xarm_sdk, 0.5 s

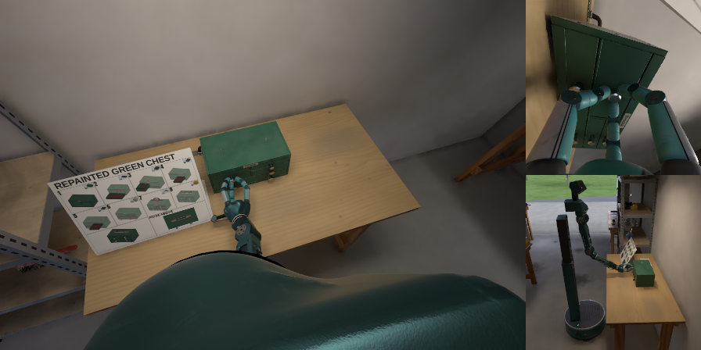R 565 -128 94, 97 -22 7, -13 -24 96, 18, tips 0 -14 152, 15 9 153, -18 10 152. Base. Head -26 57. Camera 92 -30 876, 49 -23 -84, -43 -90 0
arm.set_servo_cartesian([565.3, -128.1, 93.8, 85.7, -15.3, 78.4])
arm.set_gripper_position(103)
arm.move_thumb(0.0, -14.3, 151.8)
arm.move_index(14.9, 8.6, 152.7)
arm.move_middle(-17.7, 10.2, 152.2)
base.move(0.0, 0.0, 0.0)
head.move(-25.6, 57.4)

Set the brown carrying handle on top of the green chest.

arm.set_servo_cartesian([530.0, -130.5, 113.4, 84.8, -22.7, 76.6])
arm.set_gripper_position(260)
arm.move_thumb(0.0, -29.9, 152.8)
arm.move_index(27.3, 15.7, 152.4)
arm.move_middle(-26.9, 15.8, 152.4)
base.move(0.1, 0.0, 0.0)
